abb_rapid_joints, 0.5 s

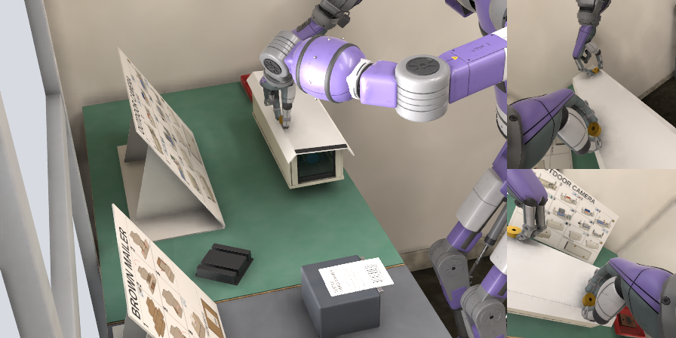R joints 88 65 -68 136 47 -94 82, 435 -224 124, -1 0 -100, 96 -29 -1, 25, tips 14 26 124, 25 66 125, 6 65 125, -10 42 56. L joints 106 22 -84 75 109 -65 -45, 527 -34 123, 0 1 -100, 6 100 1, 26, tips 15 -25 124, 24 -66 126, 6 -66 125, -10 -43 56. Torso joints 463. Base. Camera 900 1457 959, -17 -83 -53, -97 23 -6
T_ROB_R: MoveAbsJ [88.3,65.1,-67.6,136.4,47.0,-93.6,81.8], vmax, fine, tool0;
T_ROB_R: g_MoveTo 25.0;
T_ROB_R: Set_thumb [14.2,25.8,124.0];
T_ROB_R: Set_index [24.5,66.2,125.2];
T_ROB_R: Set_middle [5.6,65.4,125.5];
T_ROB_R: Set_ring [-10.1,41.8,56.1];
T_ROB_L: MoveAbsJ [106.4,21.6,-84.2,75.4,108.9,-65.2,-44.8], vmax, fine, tool0;
T_ROB_L: g_MoveTo 25.8;
T_ROB_L: Set_thumb [14.9,-25.4,124.4];
T_ROB_L: Set_index [23.9,-66.5,125.6];
T_ROB_L: Set_middle [6.3,-65.8,125.3];
T_ROB_L: Set_ring [-9.9,-43.3,55.6];
Set_torso [463.3];
Set_base [0.0,0.0,0.0];

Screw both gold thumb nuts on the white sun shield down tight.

T_ROB_R: MoveAbsJ [86.4,77.2,-65.8,127.0,74.9,-57.4,17.7], vmax, fine, tool0;
T_ROB_R: g_MoveTo 29.3;
T_ROB_R: Set_thumb [15.1,24.5,124.0];
T_ROB_R: Set_index [23.5,69.2,125.2];
T_ROB_R: Set_middle [5.7,69.4,125.5];
T_ROB_R: Set_ring [-10.0,39.8,64.8];
T_ROB_L: MoveAbsJ [114.0,27.7,-96.2,99.8,69.8,-53.0,36.7], vmax, fine, tool0;
T_ROB_L: g_MoveTo 29.7;
T_ROB_L: Set_thumb [15.0,-23.5,124.3];
T_ROB_L: Set_index [23.9,-68.7,124.8];
T_ROB_L: Set_middle [6.3,-69.3,124.8];
T_ROB_L: Set_ring [-9.9,-40.7,64.4];
Set_torso [464.6];
Set_base [-0.1,-0.1,0.0];
